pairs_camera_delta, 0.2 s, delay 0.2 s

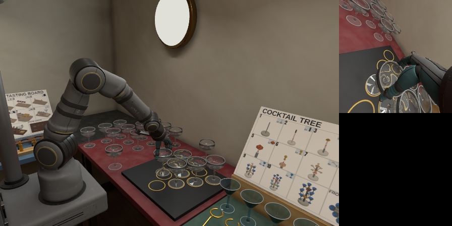R -30 184 1047, -2 95 30, 53 -25 81, 77, tips 12 -8 104, 18 82 105, 3 82 105. Base. Camera 1447, 2 -95 -31

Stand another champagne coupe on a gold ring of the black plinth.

position x=+5 y=+13 z=+3 rotation rx=-0.1 ry=+0.1 rz=+0.0 grip=-7 thumb thumb_x=+0 thumb_y=-1 thumb_z=+0 index index_x=+0 index_y=+1 index_z=+0 middle middle_x=+0 middle_y=+1 middle_z=+0 | base forward=+0 left=+0 turn_left=+0.0
